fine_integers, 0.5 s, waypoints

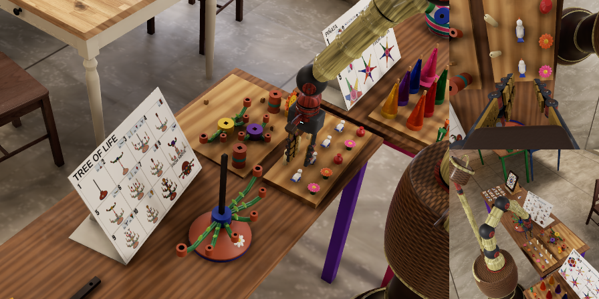R 439 208 140, 0 -1 -100, -99 -17 0, 36. Base. Camera -284 1311 1387, 49 -53 -69, -71 -71 4
43867,20802,14048,23981,-20159,74,3648,0,0,0

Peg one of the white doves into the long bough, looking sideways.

44156,19201,10159,24076,-20210,-68,3648,9,1,0
